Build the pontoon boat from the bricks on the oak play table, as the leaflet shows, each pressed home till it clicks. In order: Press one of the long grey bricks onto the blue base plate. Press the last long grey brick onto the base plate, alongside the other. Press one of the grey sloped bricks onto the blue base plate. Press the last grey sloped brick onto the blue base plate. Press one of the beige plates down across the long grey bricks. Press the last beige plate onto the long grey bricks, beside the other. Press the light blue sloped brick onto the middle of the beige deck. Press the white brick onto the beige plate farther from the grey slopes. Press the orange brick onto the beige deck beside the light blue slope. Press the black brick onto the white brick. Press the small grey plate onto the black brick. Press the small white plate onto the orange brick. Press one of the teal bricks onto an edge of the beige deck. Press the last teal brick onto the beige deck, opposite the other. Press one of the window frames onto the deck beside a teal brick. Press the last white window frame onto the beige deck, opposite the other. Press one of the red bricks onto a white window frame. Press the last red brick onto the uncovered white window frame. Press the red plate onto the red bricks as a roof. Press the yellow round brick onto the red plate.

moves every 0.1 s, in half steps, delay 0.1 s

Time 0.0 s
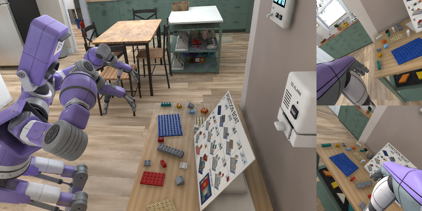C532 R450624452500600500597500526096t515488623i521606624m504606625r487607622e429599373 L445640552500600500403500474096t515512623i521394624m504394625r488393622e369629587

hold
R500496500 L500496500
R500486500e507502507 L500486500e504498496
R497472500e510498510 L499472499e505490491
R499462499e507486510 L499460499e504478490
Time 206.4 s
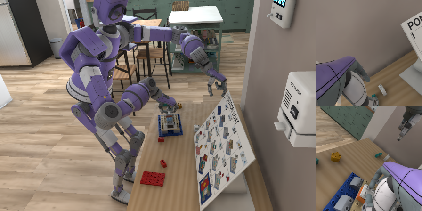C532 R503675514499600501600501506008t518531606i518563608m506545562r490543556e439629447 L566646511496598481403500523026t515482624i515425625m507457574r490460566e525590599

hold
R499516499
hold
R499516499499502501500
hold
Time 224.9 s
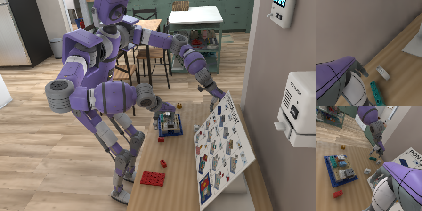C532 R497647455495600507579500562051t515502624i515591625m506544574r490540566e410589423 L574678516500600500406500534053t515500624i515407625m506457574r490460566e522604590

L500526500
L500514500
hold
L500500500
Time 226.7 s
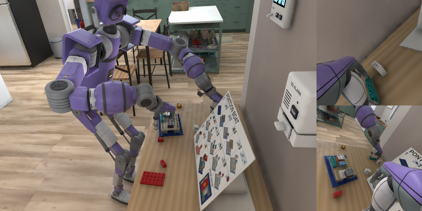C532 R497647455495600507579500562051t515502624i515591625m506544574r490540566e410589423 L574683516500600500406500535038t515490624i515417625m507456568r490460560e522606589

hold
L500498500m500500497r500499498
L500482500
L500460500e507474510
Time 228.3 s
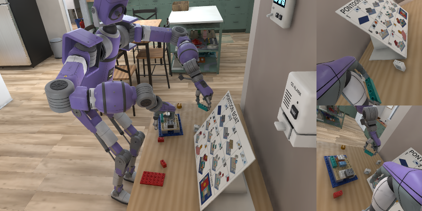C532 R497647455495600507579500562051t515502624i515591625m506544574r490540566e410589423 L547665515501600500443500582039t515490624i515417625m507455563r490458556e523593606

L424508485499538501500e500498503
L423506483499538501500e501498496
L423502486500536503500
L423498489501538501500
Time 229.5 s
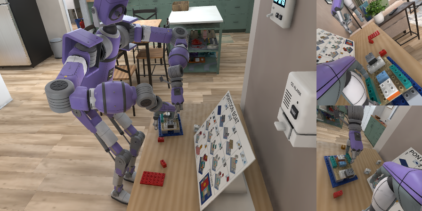C532 R497647455495600506579500562051t515502624i515591625m506544574r490540566e410589423 L512671510501600500498500600039t514490624i515417625m507455563r490457555e524594603

L500502500
hold
hold
L501504499499498501500
L504508498500496503500
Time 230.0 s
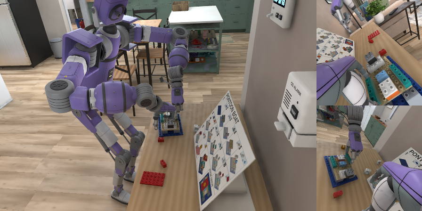C532 R497647455495600507579500562051t515502624i515591625m506544574r490540566e410589423 L512672510501600499497501600039t514490624i515417625m507455563r490457555e524595603

L503508500500496503500
L501506499
L500506500
L500506500
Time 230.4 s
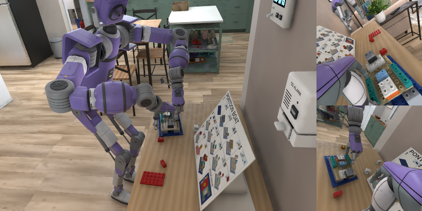C532 R497647455495600507579500562051t515502624i515591625m506544574r490540566e410589423 L513674510499600499496501600039t514490624i515417625m507455563r490457555e523596602

L500510500
L500512500
L499516501
L499520501
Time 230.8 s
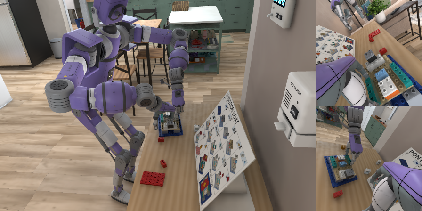C532 R497647455495600506579500562051t515502624i515591625m506544574r490540566e410589423 L513675510500600499496501600039t514491624i515418625m507455563r490457555e523597602

L499522501
L499522501
Lt503480499i502516498
hold
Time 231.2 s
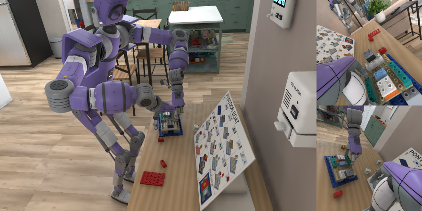C532 R497647455495600506579500562051t515502624i515591625m506544574r490540566e410589423 L513676510500600498496502600040t514492624i515419625m507455563r490457555e523598602

L499518504
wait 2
L500512503
L500508503
L500504503t502481498i501517498
R501500499 L500502503t501485499i501513499
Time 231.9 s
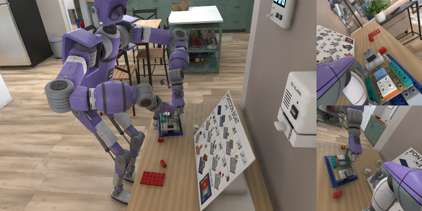C532 R497647455495600507579500562051t515502624i515591625m506544574r490540566e410589423 L513676510500600499496501600039t514491624i516419625m507455563r490457555e523597602

L500502503t500495500i500505500
Lt500501500i501500500
Lt500502500i500499500
Lt500502500i500499500
Lt500503500i500499500
Lt500505500i500494500m500500502r500501502
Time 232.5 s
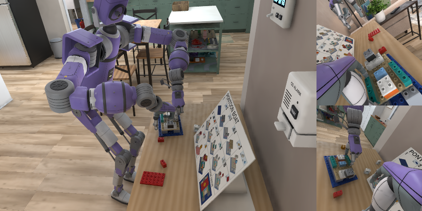C532 R497647455495600507579500562051t515502624i515591625m506544574r490540566e410589423 L513676510499600499496501600044t514494624i516415625m507455563r490457555e523597602

Li500492500m500501506r500501505
Li499492500r500501505
Lt501501500i500498500m500500506r500501505
Li500501500m500500506r500501505
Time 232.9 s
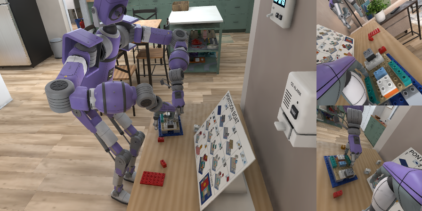C532 R497647455495600507579500562051t515502624i515591625m506544574r490540566e410589423 L513676510499600499496501600051t514498624i515407625m507456568r490458560e523597602

Lr500501504
Lr500501503
hold
hold
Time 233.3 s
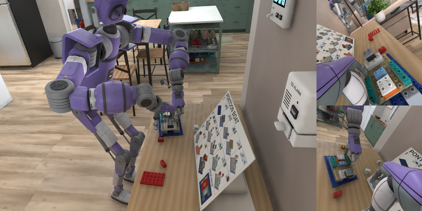C532 R497647455495600507579500562051t515502624i515591625m506544574r490540566e410589423 L513676510499600499496501600051t515498624i515408625m507456574r490460566e523597602

L500480500
L504462498500498500500t500497500i500504500
L525456493500488500500t500491500i500510500
L549464491500476500500t500488500i500513500
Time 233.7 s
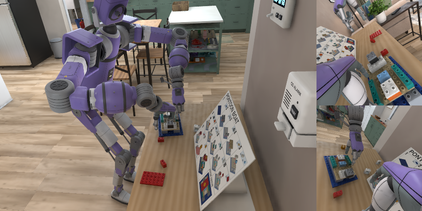C532 R497647455495600507579500562051t515502624i515591625m506544574r490540566e410589423 L516669509499600499490501599041t515492624i515416625m507456574r490460566e524594603

L569472487500466500500t500489500i500506500
L575484487500464500500t500496500i500505500e502494489
L576492486500462500500t500498500
L577494484500462500500
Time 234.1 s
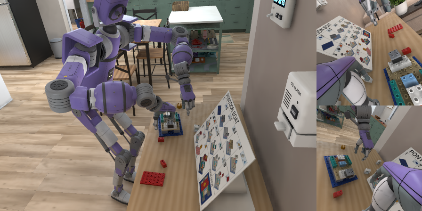C532 R497647455495600506579500562051t515502624i515591625m506544574r490540566e410589423 L530665507499600499467501594031t515485624i515422625m507456574r490460566e524593601

L573496486500462500500t500493499i500508499m500500499r500500499
L572496487500462500500t500499500i500501500m500500501r500500501
L569498487501462499500i500498500r500500501
L567500486500462497500e503504467
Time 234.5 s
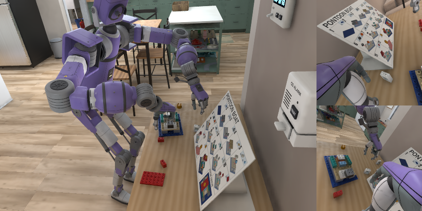C532 R497647455495600506579500562051t515502624i515591625m506544574r490540566e410589423 L547664503499600499439500580028t515483624i515424625m507456574r490460566e524595596

L563502485500462497500
L560504488500462497500
L553506489501462499500
L552508491501462499500
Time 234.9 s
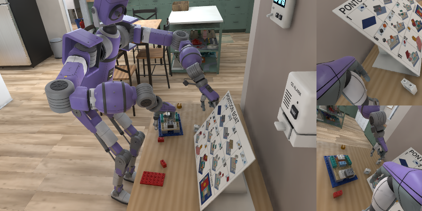C532 R497647455495600506579500562051t515502624i515591625m506544574r490540566e410589423 L558665501500600500422500562029t515484624i515423625m507456575r490460566e524597588

L549506491501462499500
L549506494501462499500
L548502498501462499500e494502456
L548498504500462497500e496496461
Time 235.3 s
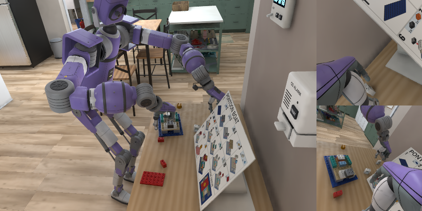C532 R497647455495600506579500562051t515502624i515591625m506544574r490540566e410589423 L570666500500600500406500535029t515484624i515423625m507456575r490460566e523599579

R500500500500502500500 L547494511500462497500
L543494515500464500500
R500500500 L530502512500474500500
L517514508501486499500
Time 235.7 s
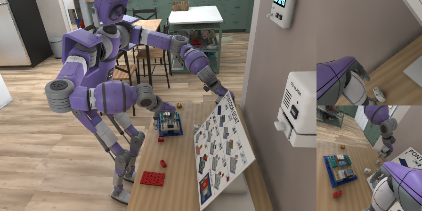C532 R497647455495600506579500561051t515502624i515591625m506544574r490540566e410589423 L577666502500600500401500514029t515484624i515423625m507456575r490460566e522598573

L506514503
L503506500
L500500500499500499500
L500500500
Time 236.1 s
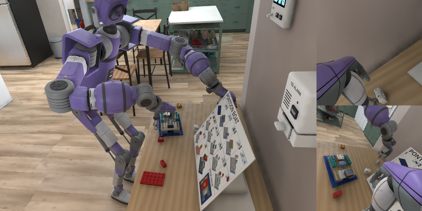C532 R497647455495600506579500561051t515502624i515591625m506544574r490540566e410589423 L578668503500600500401500512029t515484624i515423625m507456575r490460566e521600571

L500500500500500500500
hold
L500502500
L500512500
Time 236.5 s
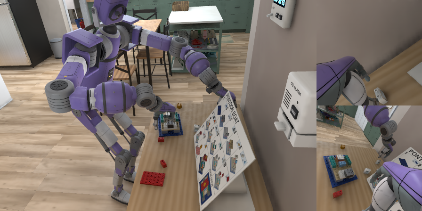C532 R497647455495600506579500561051t515502624i515591625m506544574r490540566e410589423 L578668503500600500401500512029t515484624i515423625m507456575r490460566e521600571

L500526500
L501536499499500501500
L500540500
L499536499
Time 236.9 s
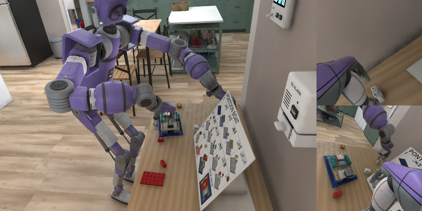C532 R497647455495600506579500561051t515502624i515591625m506544574r490540566e410589423 L578674502499600500401499512029t515484624i515423625m507456575r490460566e520603569

L500526500
L500514500
L500504500
hold
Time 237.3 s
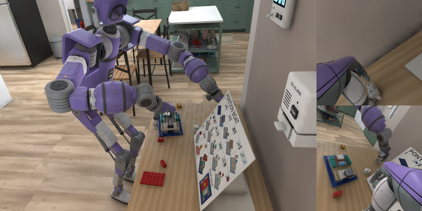C532 R497647455495600506579500561051t515502624i515591625m506544574r490540566e410589423 L578678502500600500401500511029t515484624i515423625m507456575r490460566e519605568

Lt500497500i500502500
Lt500495500i500504500
Lt500495500
Lt500495500i500504500
Lt500496500i500504500
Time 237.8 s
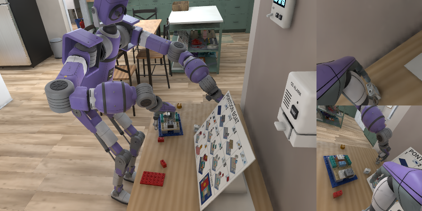C532 R497647455495600506579500561051t515502624i515591625m506544574r490540566e410589423 L578678502500600500401500512021t515478624i515427625m507456575r490460566e518605568

Lt500496500i500504500
Lt500496500i500504500
Lt500496500i500503500
Lt500499500i499500500
Lt500493498i500506499m500500498r500500498
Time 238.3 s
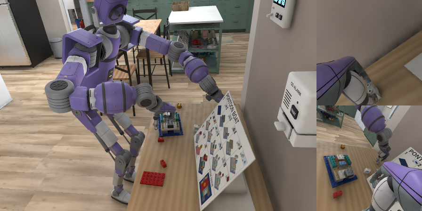C532 R497647455495600506579500561051t515502624i515591625m506544574r490540566e410589423 L578678502500600500401500511016t515475625i515430625m507456575r490460566e518605568

Lt501487496i502513497m500500497r500500497
Lt501484495i503517495m500500497r500500497
Lt501485496m500500497r500500497
Lt501484496i502517495m500500497r500500497
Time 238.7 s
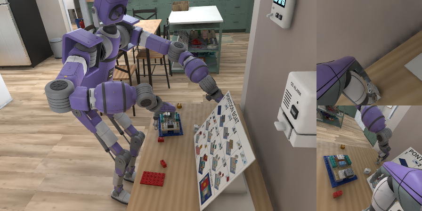C532 R497647455495600506579500561051t515502624i515591625m506544574r490540566e410589423 L578678502500600500401500511014t515473624i516432625m507456571r490460563e518605568

Lm500500497r500500497
Lm500500497r500500497
hold
L500496500i502516496m500500497r500499497
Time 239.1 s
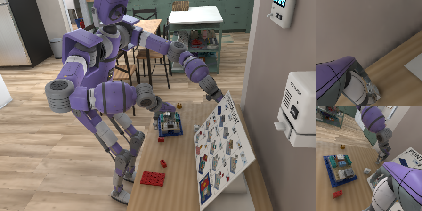C532 R497647455495600506579500561051t515502624i515591625m506544574r490540566e410589423 L578678502500600500401500511014t515473624i516432625m507456568r490460559e518605568

L500480500
L500462500500502500500m500500497
L490454493500514500500m500499498r500499499e516470523
L478454488500526500500e517468532
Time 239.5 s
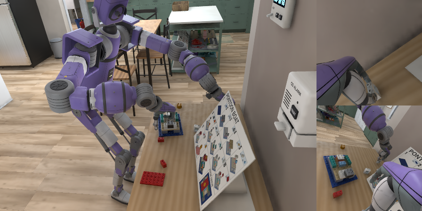C532 R497647455495600507579500561051t515502624i515591625m506544574r490540566e410589423 L578673502500600500401500513014t515473624i516432625m507456564r490459557e521602571

L474464484500534500500e513478531
L471474484499538501500e510484531
L466484487499538501500
L460486490499538501500
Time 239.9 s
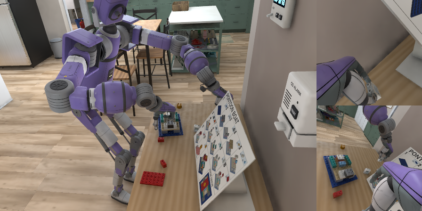C532 R497647455495600507579500561051t515502624i515591625m506544574r490540566e410589423 L572666499500600499407500538014t515473624i516432625m507455563r490458556e523598578

L455488496500538500500
L452488499500538500500
L448492503500538500500
L444494505501538501500e504486537
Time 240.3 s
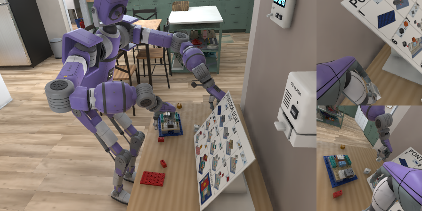C532 R497647455495600507579500561051t515502624i515591625m506544574r490540566e410589423 L562663498500600499421501562014t515473624i516432625m507455563r490458556e524596586

L439496507501538501500e504486534
L437494507500538500500e503488532
L435490505500538500500
L429488503500540500500
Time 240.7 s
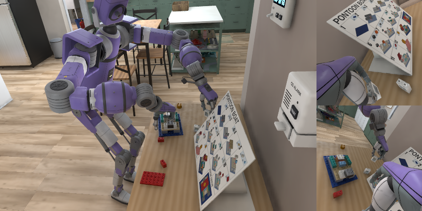C532 R497647455495600506579500561051t515502624i515591625m506544574r490540566e410589423 L547661500501600500445501583014t515473624i516432625m507455563r490458556e525594593

L425486499501538501500
L421482497501538501500
L416478493500538500500e503480506
L413476491500538500500
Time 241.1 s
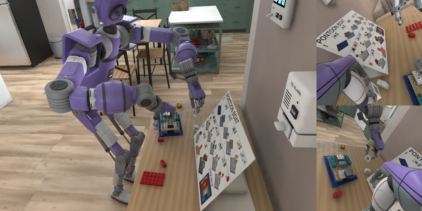C532 R497647455495600507579500561051t515502624i515591625m506544574r490540566e410589423 L533658500502600500467501595014t515473624i516432625m507455563r490458556e525591596

L412482489500538503500
L415494489500536503500
L442530492500524503500
L474558495501512501500
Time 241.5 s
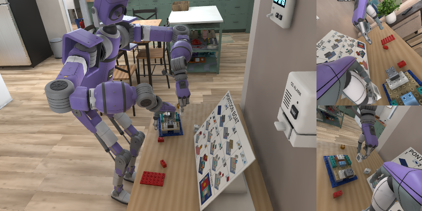C532 R497647455495600506579500561051t515502624i515591625m506544574r490540566e410589423 L515656498501600499493501600014t515473624i516432625m507455563r490458556e525591594

L493560499e495528487
L500542500
L500522500
hold
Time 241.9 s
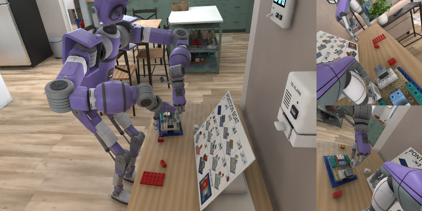C532 R497647455495600506579500561051t515502624i515591625m506544574r490540566e410589423 L513667498501600500496500600014t515473624i516432625m507455563r490458556e524596592

hold
hold
L499502504497498500500
L496506510496498502500
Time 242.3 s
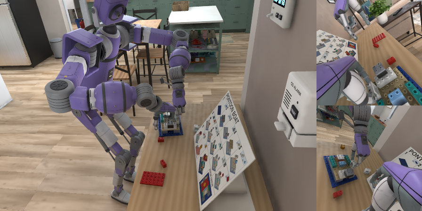C532 R497647455495600507579500561051t515502624i515591625m506544574r490540566e410589423 L513667498501600499495501600014t515473624i516432625m507455563r490458556e524596593

L498508509
L500506503
L500508500
L500508500
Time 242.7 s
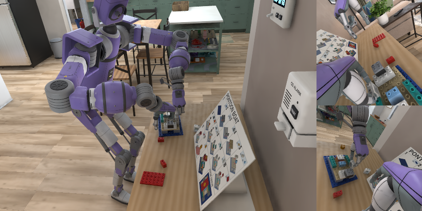C532 R497647455495600506579500561051t515502624i515591625m506544574r490540566e410589423 L513669499500600498495502600014t515473624i516432625m507455563r490458556e524597594

L500508500
L500510500
L499512501
L499514501
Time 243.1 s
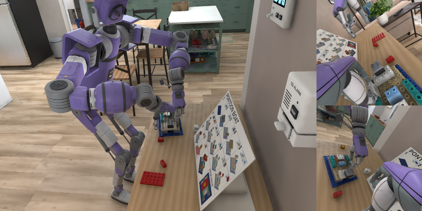C532 R497647455495600506579500561051t515502624i515591625m506544574r490540566e410589423 L513670499500600498495502600014t515473624i516432625m507455563r490458556e524598594

L500512500500500500500t503484496m500500499r500499499
hold
hold
L500504500
L500498500t502488497i501512497
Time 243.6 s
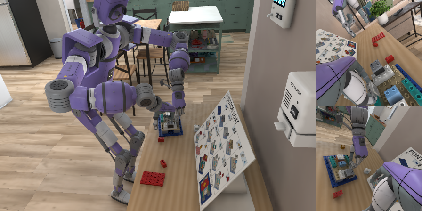C532 R497647455495600506579500561051t515502624i515591625m506544574r490540566e410589423 L513670499500600498495502600014t516473624i516432625m507455563r490457555e524599594

Lt500496499i500504499
Lt500501500i500499500
Lt500501500
Lt500501500i500498500
Lt500502500i500498500
Lt500506500i500495500m500500502r500501502
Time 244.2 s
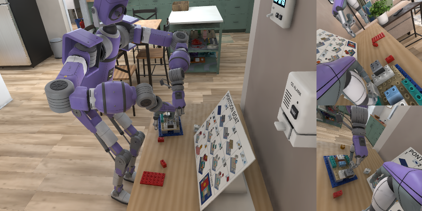C532 R497647455495600506579500561051t515502624i515591625m506544574r490540566e410589423 L513670499500600498495502600019t515476624i515429625m507455563r490457555e524599594

Lt500506500m500501506r500501505
Lr500501505
Lm500500506r500501505
Lm500500506r500501505
